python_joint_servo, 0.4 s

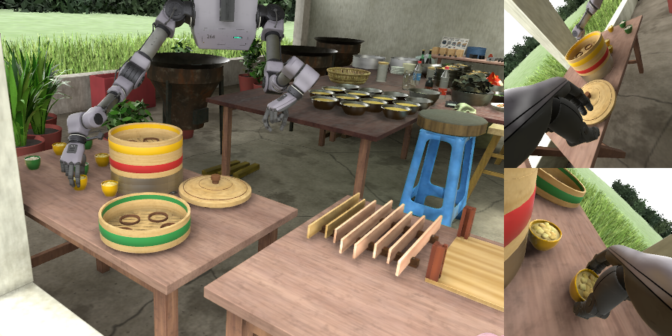R joints 23 33 39 50 -35 -28, 498 -607 35, 0 0 -100, 99 -17 0, 56, tips 15 11 124, 24 82 126, 5 82 126, -11 40 66, -27 38 59. L joints 36 -5 82 36 -111 -72, 555 130 252, -1 0 -100, 0 100 0, 32, tips 15 -23 125, 23 -70 125, 5 -70 125, -11 -40 66, -27 -38 59. Torso joints 527. Base. Camera 2187 -338 711, -91 21 -35, 21 98 5
right.servo_j([0.406, 0.581, 0.687, 0.874, -0.618, -0.493])
right.gripper.move(0.056)
right.move_thumb(0.015, 0.011, 0.124)
right.move_index(0.024, 0.082, 0.126)
right.move_middle(0.005, 0.082, 0.126)
right.move_ring(-0.011, 0.040, 0.066)
right.move_little(-0.027, 0.038, 0.059)
left.servo_j([0.621, -0.088, 1.423, 0.620, -1.941, -1.256])
left.gripper.move(0.032)
left.move_thumb(0.015, -0.023, 0.125)
left.move_index(0.023, -0.070, 0.125)
left.move_middle(0.005, -0.070, 0.125)
left.move_ring(-0.011, -0.040, 0.066)
left.move_little(-0.027, -0.038, 0.059)
torso.move(0.527)
base.move(0.000, 0.000, 0.000)

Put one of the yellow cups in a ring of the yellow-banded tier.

right.servo_j([0.379, 0.589, 0.745, 0.849, -0.637, -0.444])
right.gripper.move(0.038)
right.move_thumb(0.016, 0.026, 0.123)
right.move_index(0.024, 0.075, 0.125)
right.move_middle(0.005, 0.076, 0.124)
right.move_ring(-0.011, 0.040, 0.063)
right.move_little(-0.027, 0.038, 0.056)
left.move_thumb(0.015, -0.024, 0.125)
left.move_index(0.023, -0.071, 0.126)
